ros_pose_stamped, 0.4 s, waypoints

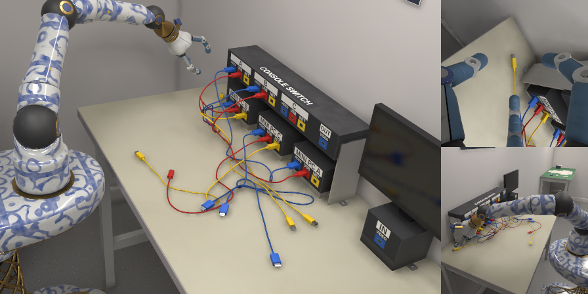R 679 336 151, 70 8 -71, 37 -89 26, 80, tips 0 -48 147, 42 24 147, -42 24 147. Base. Camera -131 -1223 909, 43 72 -53, 88 -47 7
pose: {position: {x: 0.6793, y: 0.3364, z: 0.1510}, orientation: {x: 0.898, y: 0.227, z: 0.374, w: 0.052}}
gripper: {position: 0.0802}
thumb: {thumb_x: 0.0000, thumb_y: -0.0479, thumb_z: 0.1466}
index: {index_x: 0.0418, index_y: 0.0241, index_z: 0.1467}
middle: {middle_x: -0.0417, middle_y: 0.0241, middle_z: 0.1466}
base: {forward: 0.0000, left: 0.0000, turn_left: 0.000}

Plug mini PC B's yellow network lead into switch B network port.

pose: {position: {x: 0.7427, y: 0.3345, z: 0.0975}, orientation: {x: 0.896, y: 0.230, z: 0.377, w: 0.051}}
gripper: {position: 0.0803}
thumb: {thumb_x: 0.0000, thumb_y: -0.0480, thumb_z: 0.1466}
index: {index_x: 0.0419, index_y: 0.0242, index_z: 0.1467}
middle: {middle_x: -0.0419, middle_y: 0.0240, middle_z: 0.1468}
